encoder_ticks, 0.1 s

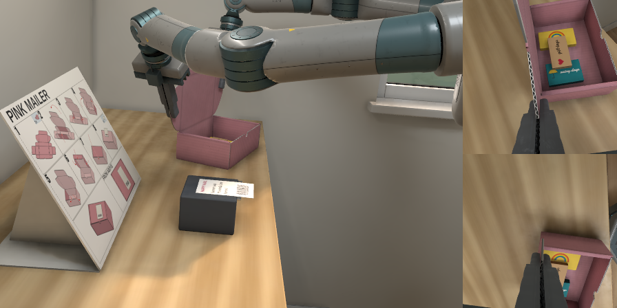R joints 93 27 -99 50 -69 79 -70, 798 -239 170, 1 26 -97, -100 -1 -1, 2. L joints 77 18 -69 53 96 -78 -59, 793 62 141, 2 -51 -86, -100 -2 -1, 2. Torso joints 798. Base. Camera 153 1226 475, 35 -88 -31, -92 -39 8
3102,2357,919,2622,1260,2945,1256,2,2920,2256,1261,2651,3135,1166,1375,2,798,0,0,2048

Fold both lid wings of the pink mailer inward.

3123,2391,884,2710,1257,2887,1420,0,2904,2306,1246,2786,3084,1232,1573,0,798,0,0,2048
